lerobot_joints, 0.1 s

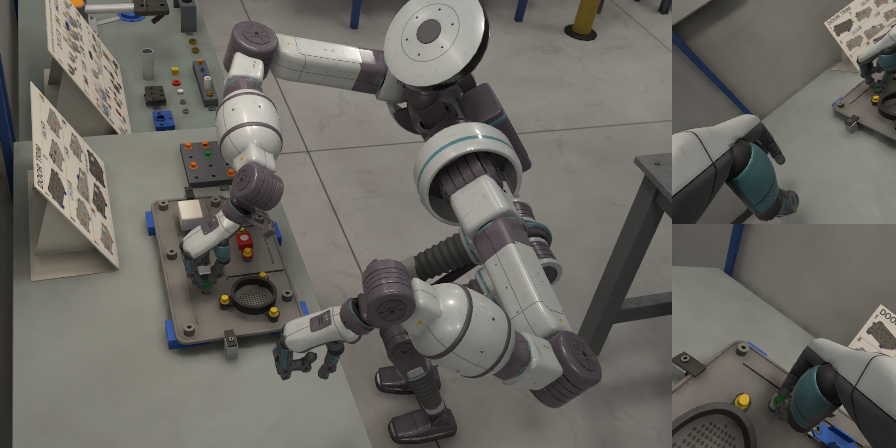R joints 139 1 -100 96 64 -77 90, 689 294 70, 0 -1 -100, 98 19 0, 0, tips 20 42 153, 24 70 155, 8 56 79. L joints -6 72 74 110 86 -85 2, 519 665 193, 1 -1 -100, -100 2 -1, 29, tips 22 -24 153, 22 -93 155, 9 -54 92. Torso joints 283. Base. Camera 717 1616 1348, -17 -75 -64, -98 14 10
{"right_j1.pos": 138.7, "right_j2.pos": 0.8, "right_j3.pos": -99.9, "right_j4.pos": 96.3, "right_j5.pos": 63.9, "right_j6.pos": -77.2, "right_j7.pos": 90.2, "right_grip.pos": 0, "right_thumb_x.pos": 19.7, "right_thumb_y.pos": 42.4, "right_thumb_z.pos": 152.7, "right_index_x.pos": 24.3, "right_index_y.pos": 69.8, "right_index_z.pos": 154.7, "right_middle_x.pos": 8.5, "right_middle_y.pos": 55.9, "right_middle_z.pos": 78.9, "left_j1.pos": -6.3, "left_j2.pos": 71.8, "left_j3.pos": 74.1, "left_j4.pos": 110.4, "left_j5.pos": 86.2, "left_j6.pos": -85.2, "left_j7.pos": 2.0, "left_grip.pos": 24, "left_thumb_x.pos": 21.6, "left_thumb_y.pos": -24.0, "left_thumb_z.pos": 153.1, "left_index_x.pos": 21.6, "left_index_y.pos": -92.5, "left_index_z.pos": 154.8, "left_middle_x.pos": 8.8, "left_middle_y.pos": -54.2, "left_middle_z.pos": 92.4, "t1.pos": 283.0, "forward.pos": 0.0, "left.pos": 0.0, "turn_left.pos": 0.0}

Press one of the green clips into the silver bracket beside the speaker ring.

{"right_j1.pos": 139.1, "right_j2.pos": 1.0, "right_j3.pos": -99.3, "right_j4.pos": 96.5, "right_j5.pos": 64.3, "right_j6.pos": -77.5, "right_j7.pos": 90.0, "right_grip.pos": 0, "right_thumb_x.pos": 24.6, "right_thumb_y.pos": 64.8, "right_thumb_z.pos": 145.0, "right_index_x.pos": 28.3, "right_index_y.pos": 47.0, "right_index_z.pos": 144.8, "right_middle_x.pos": 8.4, "right_middle_y.pos": 55.1, "right_middle_z.pos": 79.3, "left_j1.pos": -6.2, "left_j2.pos": 71.7, "left_j3.pos": 74.2, "left_j4.pos": 110.5, "left_j5.pos": 86.2, "left_j6.pos": -85.3, "left_j7.pos": 2.0, "left_grip.pos": 24, "left_thumb_x.pos": 21.3, "left_thumb_y.pos": -23.7, "left_thumb_z.pos": 153.1, "left_index_x.pos": 21.6, "left_index_y.pos": -92.1, "left_index_z.pos": 154.1, "left_middle_x.pos": 8.8, "left_middle_y.pos": -54.3, "left_middle_z.pos": 92.6, "t1.pos": 283.4, "forward.pos": -0.1, "left.pos": 0.0, "turn_left.pos": 0.0}
